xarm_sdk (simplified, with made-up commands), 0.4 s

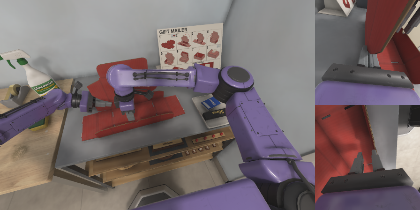R 459 31 87, 0 1 -100, -100 3 0, 27. L 576 136 60, 2 -93 -37, -100 0 -5, 6. Base. Head -12 51. Camera 124 -15 549, 61 -13 -78, -21 -98 0
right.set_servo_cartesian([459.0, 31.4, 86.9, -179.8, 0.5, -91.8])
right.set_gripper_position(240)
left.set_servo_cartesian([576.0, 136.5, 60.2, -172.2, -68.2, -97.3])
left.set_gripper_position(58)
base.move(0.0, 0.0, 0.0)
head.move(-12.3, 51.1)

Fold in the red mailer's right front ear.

right.set_servo_cartesian([376.1, -55.2, 101.0, -180.2, -0.1, -91.7])
right.set_gripper_position(269)
left.set_servo_cartesian([575.8, 136.4, 59.7, -172.1, -68.1, -97.4])
left.set_gripper_position(43)
head.move(-12.1, 51.1)
